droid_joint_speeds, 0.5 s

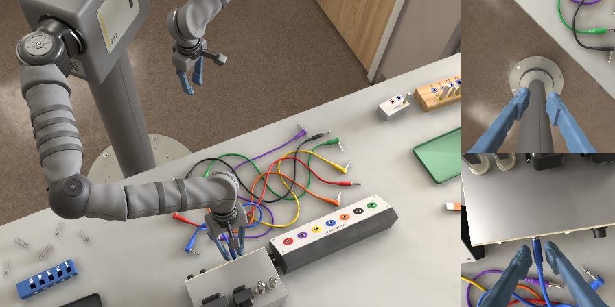R joints 84 53 -101 92 -138 86 -118, 604 -390 75, 22 -21 -95, -67 -74 0, 20. L joints 104 14 -98 125 -110 94 -109, 316 -17 209, 0 0 -100, -17 -98 0, 26. Camera 767 -806 1411, -19 45 -87, 92 40 1

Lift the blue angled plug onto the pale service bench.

[0.19, 0.16, 0.06, 0.22, 0.10, 0.28, 0.11, 0.79, 0.00, 0.00, 0.00, 0.00, 0.00, 0.00, 0.00, 0.79]
